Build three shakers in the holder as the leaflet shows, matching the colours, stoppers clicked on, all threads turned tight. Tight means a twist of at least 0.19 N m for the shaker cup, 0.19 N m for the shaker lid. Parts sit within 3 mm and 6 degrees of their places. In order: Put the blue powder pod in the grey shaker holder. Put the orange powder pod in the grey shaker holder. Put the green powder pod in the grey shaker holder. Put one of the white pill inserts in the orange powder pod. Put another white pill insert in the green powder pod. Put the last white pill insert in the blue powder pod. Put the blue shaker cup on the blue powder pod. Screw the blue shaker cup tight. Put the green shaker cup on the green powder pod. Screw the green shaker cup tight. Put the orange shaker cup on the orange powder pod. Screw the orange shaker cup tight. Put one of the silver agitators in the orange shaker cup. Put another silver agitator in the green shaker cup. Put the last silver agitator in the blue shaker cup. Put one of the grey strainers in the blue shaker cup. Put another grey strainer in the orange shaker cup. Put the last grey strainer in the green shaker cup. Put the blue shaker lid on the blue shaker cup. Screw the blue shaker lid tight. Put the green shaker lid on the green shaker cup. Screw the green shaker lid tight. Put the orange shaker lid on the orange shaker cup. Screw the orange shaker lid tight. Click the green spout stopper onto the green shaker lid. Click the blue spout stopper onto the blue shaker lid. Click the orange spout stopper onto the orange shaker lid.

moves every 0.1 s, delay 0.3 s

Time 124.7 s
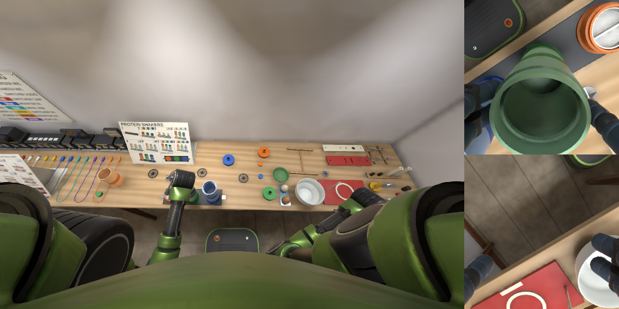C560 R626686271500600500412500548088t500447645i512552647m488552647e540653237 L435695313500600498434501576070t500544645i512457647m488457647e439649214

L500499500501517499500t500494500i500505500m500505500
Lt500501500i500499500m500499500
L500499500501502500500t500502500i500498500m500498500
L500500499500497500500t500503500i500497500m500497500
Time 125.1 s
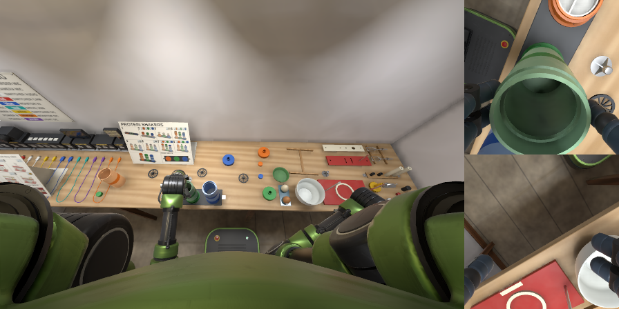C560 R626686271500600500412500548088t500447645i512552647m488552647e540653237 L435695313500600499473500596070t500544645i512457647m488457647e442648210

L500500499500482500500t500504500i500496500m500496500
L500500498499463500500t500506500i500494500m500494500
L499500499500445500500m500496500
L499499500500434500500t500503500
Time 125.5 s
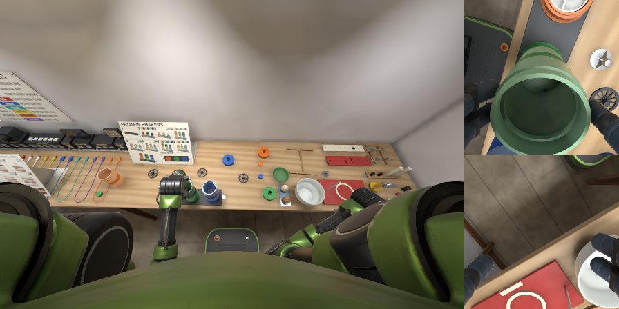C560 R626686271500600500412500548088t500447645i512552647m488552647e540653236 L435695313500600500476500597076t500547645i512454647m488454647e442648210

L498499501501428501500
L499499501501426501500
L499499501500431502500
L500499500500439501500t500499500
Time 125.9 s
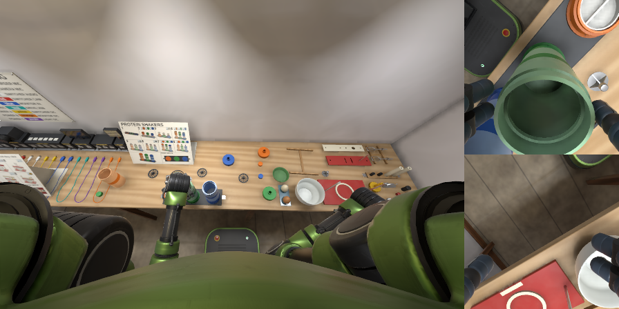C560 R626686272500600500412500548088t500447645i512552647m488552647e540653237 L435696312501600499422502563086t500552645i512449647m488450647e438650217

L500499500499456501500t500490500i500509500m500508500
L500499499t500488500i500511500m500511500
Lt500488500i500511500m500511500
L499499498499498500500t500498500i500501500m500500499
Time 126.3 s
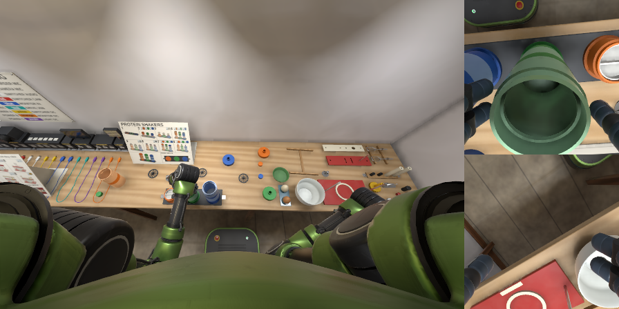C560 R626686271500600500412500548088t500447645i512552647m488552647e540653236 L435695313500600501400500500083t500550645i512450647m488451647e438652228

L499500499500514500500t500492500i500505500m500504500
L499500499500535500500t500485498i500510499m500509499
L500500499500553500500t500483498i500513499m500513499
L500500499500564500500t500482498i500515499m500515499
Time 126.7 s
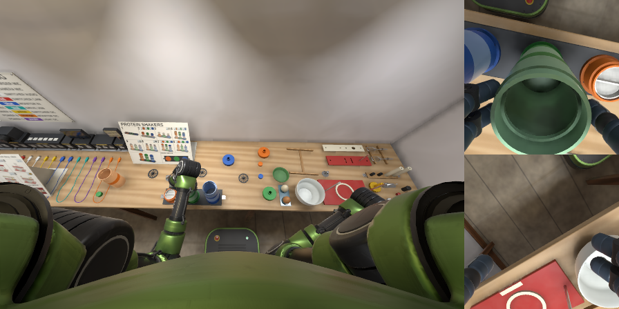C560 R626686271500600500412500548088t500447645i512552647m488552647e540653236 L435695313500600500400500491073t500545645i512455647m488455647e439653230

L500500499501569500500t500483498i500516499
L500500499501571500500
L500500499501566500500
L500500499502557500500
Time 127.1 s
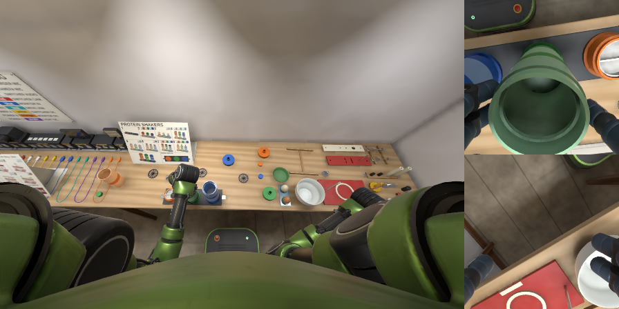C560 R626686271500600500412500548088t500447645i512552647m488552647e540653236 L435696313500600499410501543070t500543645i512455647m488456647e438651220

L500499500502544500500
L500499500502531499500i500514499m500513499
L500499500501519499500t500492500i500507500m500506500
Lt500501500i500500501m500499500
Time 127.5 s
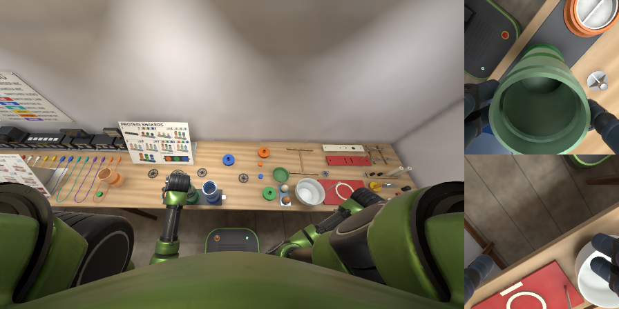C560 R626686271500600500412500548088t500447645i512552647m488552647e540653236 L435696313499600499462501592070t500543645i512456647m488456647e440648211

L500500500500503500500t500502500i500499500m500498500
L500500499500499500500t500503500i500497500m500497500
L500500499500486500500t500503500i500496500m500496500
L500500499500467500500t500507500i500494500m500494500
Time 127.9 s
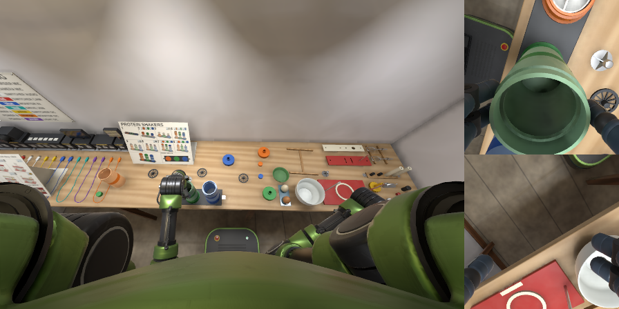C560 R626686271500600500412500548088t500447645i512552647m488552647e540653237 L435696313500600500477500597073t500545645i512455647m488455647e442648210

L499500499500448500500i500496500m500496500
L499499500500435500500t500504500i500498499
L498499500501429501500
L499499501501426501500
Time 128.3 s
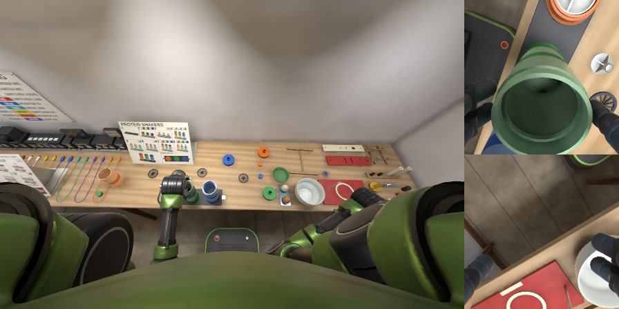C560 R626686272500600500412500548088t500447645i512552647m488552647e540653237 L435696313500600499460501592083t500550645i512450647m488450647e439648212

L499499500500429501500
L500499500500437501500
L499499500499452501500t500492500i500508500m500507500
Lt500488500i500512500m500511500
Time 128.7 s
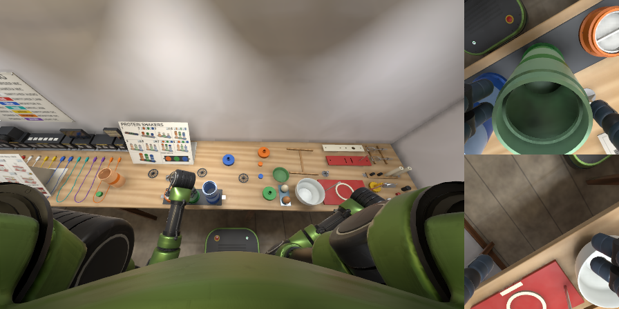C560 R626686271500600500412500548088t500447645i512552647m488552647e540653236 L435696312501600500409501540086t500552645i512449647m488449647e438651222

Lt500488500i500512500m500511500
L500499498499497500500t500499500i500501500m500500499
L500499498500510500500t500494500i500504500m500504500
L500499499500531500500t500487499i500509500m500509500
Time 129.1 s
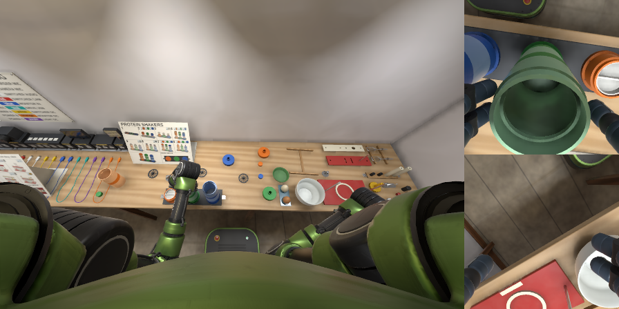C560 R626686271500600500412500548088t500447645i512552647m488552647e539653236 L435696313500600500400500491072t500545645i512456647m488456647e439653230

L500500499500550500500t500483498i500512499m500513499
L500500499500563500500i500512499
L500500499501568500500t500482497i500515498m500515498
L500500499501570500500
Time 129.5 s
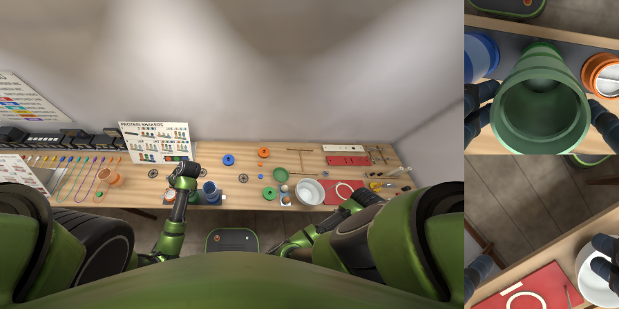C560 R626686271500600500412500548088t500447645i512552647m488552647e540653236 L435696312500600500400500507071t500544645i512456647m488456647e438652226

L500499500501567500500
L500499500502559500500t500482498
L500499500502547500500
L500499500502534499500
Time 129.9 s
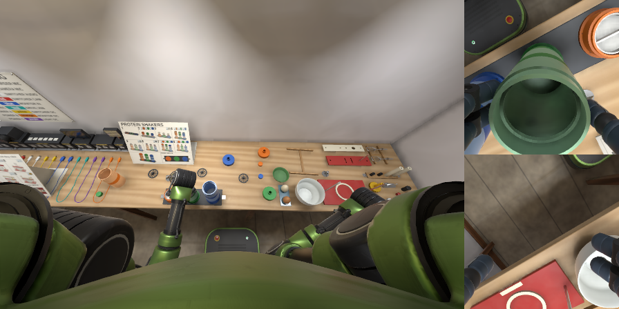C560 R626686271500600500412500548088t500447645i512552647m488552647e540653237 L435696313500600498429501571070t500544645i512457647m488456647e438649215

L500499500501522499500
hold
hold
hold
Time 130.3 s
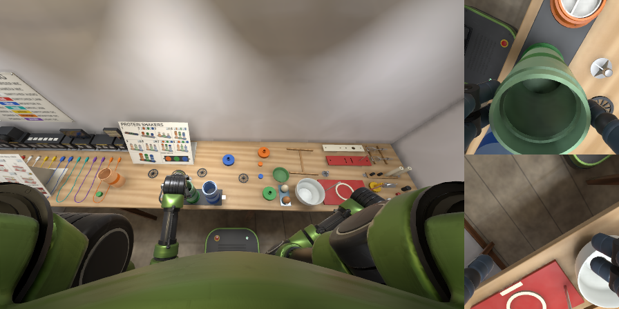C560 R626686271500600500412500548088t500447645i512552647m488552647e540653237 L435696313500600500474500597070t500543645i512457647m488456647e442648210

hold
hold
Lt500486499i500512499m500512499
L500499499500499500500t500495500i500504500m500504500
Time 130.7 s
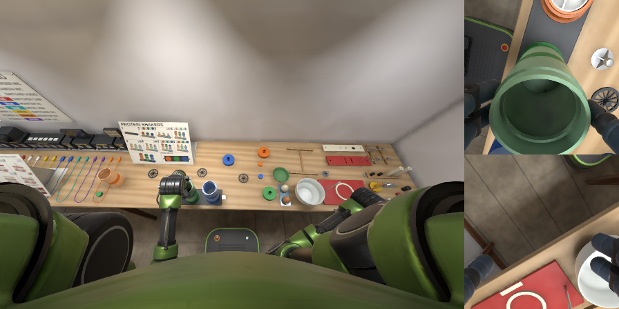C560 R626686271500600500412500548088t500447645i512552647m488552647e540653236 L435696313500600500478500598070t500544645i512457647m488456647e442648210

L500499499500498500500t500501500i500499500m500499500
L500499499500494500500t500502500i500498500m500498500
L499499499500478500500t500503500i500497500m500497500
L499500499500459500500t500504500i500496500m500496500
L499500499500442500500t500507500i500494500m500494500
L499500500500432501500t500505500m500496500
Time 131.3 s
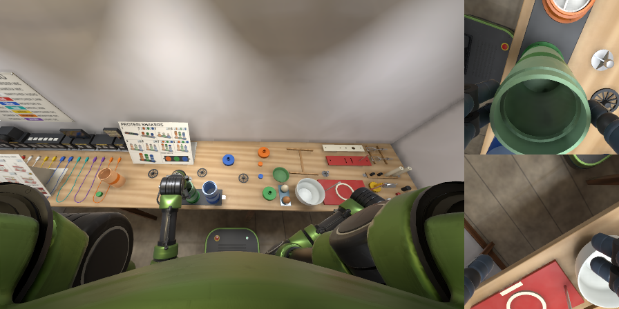C560 R626686271500600500412500548088t500447645i512552647m488552647e540653237 L435696313500600499467501594076t500547645i512454647m488454647e442648210

L499499501501428501500
L499499501501426502500
L499499501500432502500
L500499500500442501500t500496501i500503500m500502500
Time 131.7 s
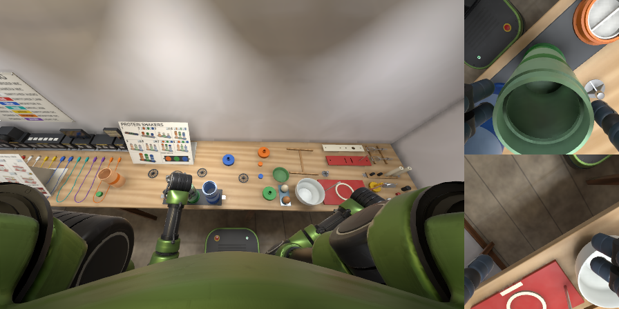C560 R626686272500600500412500548088t500447645i512552647m488552647e540653237 L435696312501600500414501551086t500552645i512449647m488449647e438650218

L500499500499460501500t500488501i500511500m500511500
L500499499t500487500i500512500m500512500
L499499499499492500500t500490500i500511500m500511500
L499499498499500500500t500497500i500503500m500501500
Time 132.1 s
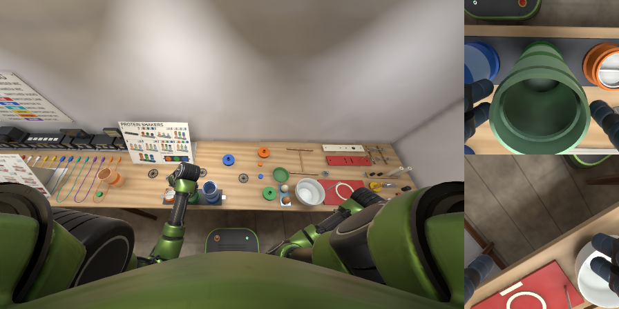C560 R626686271500600500412500548088t500447645i512552647m488552647e540653236 L435696313500600501400500498079t500548646i512452647m488452647e438652228

L499499498500518500500t500490499i500508500m500506500
L500500499500539500500t500484498i500512499m500511499
L500500499500557500500
L500500499500566500500t500482497i500516498m500514498
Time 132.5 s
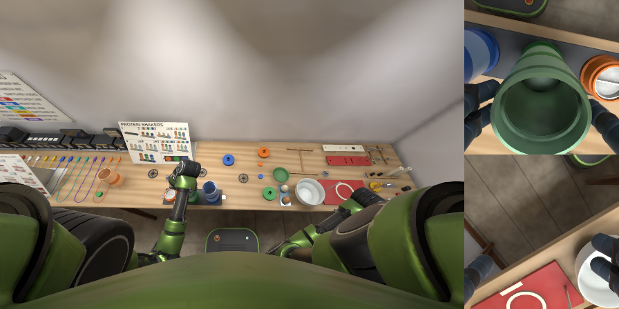C560 R626686271500600500412500548088t500447645i512552647m488552647e540653236 L435696313500600500400500499071t500544646i512456647m488456647e439653229

L500499499501569500500
L500499499501570500500
L500499500501564500500
L500499500502555500500
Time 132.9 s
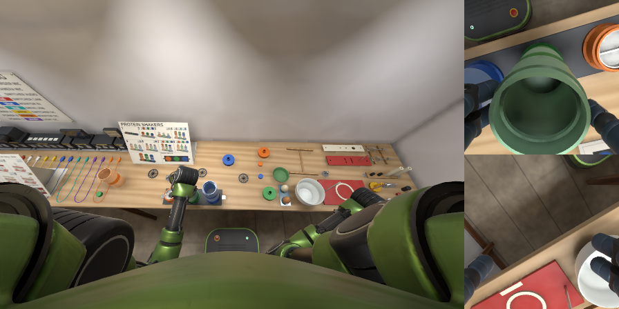C560 R626686271500600500412500548088t500447645i512552647m488552647e540653236 L435696313500600499416501554070t500543645i512456647m488457647e437650219

L500499500502541499500
L500499500502529499500t500485499i500513499m500511499
L500499500501517499500t500494500i500505500m500505500
Lt500501500i500499500m500499500
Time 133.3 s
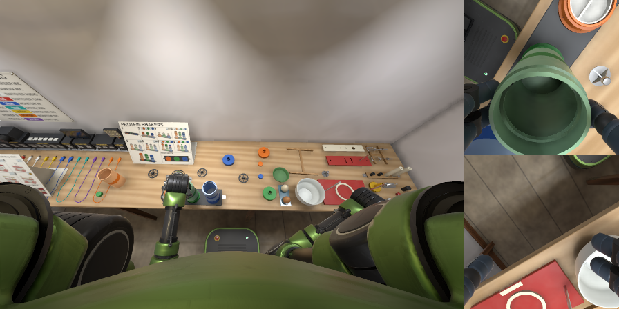C560 R626686271500600500412500548088t500447645i512552647m488552647e540653236 L435696313499600499464501593070t500543645i512456647m488457646e440648211

L500499500500502500500t500502500i500498500m500498500
L500499499500497500500t500503500i500497500m500497500
L500499499500482500500t500503500i500496500m500496500
L499500499500463500500t500507500i500494500m500494500
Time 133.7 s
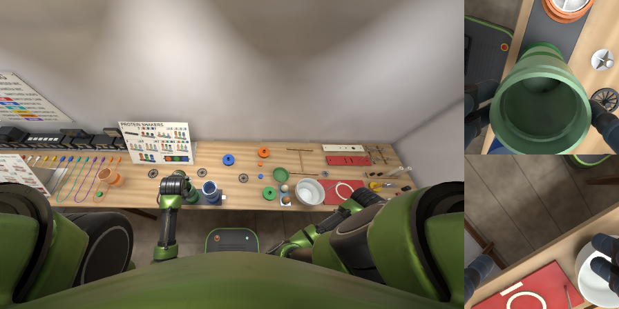C560 R626686271500600500412500548088t500447645i512552647m488552647e540653237 L435696313500600500478500597074t500545645i512454647m488455647e442648210

L499500499500445500500t500505500i500496500
L499500500500434500500
L499499501501428501500m500499500
L499499501501426501500
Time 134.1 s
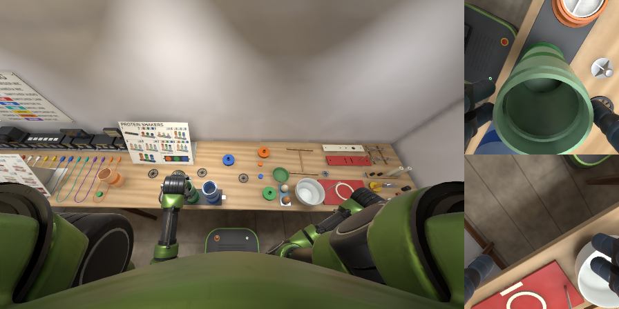C560 R626686272500600500412500548088t500447645i512552647m488552647e540653237 L435696312501600499450501587084t500551645i512449647m488450647e439648212

L499499501500431502500
L499499500500439501500t500498500i500501500m500501500
L500499499499456501500t500490500i500509500m500509500
L500499499t500487500i500512500m500512500
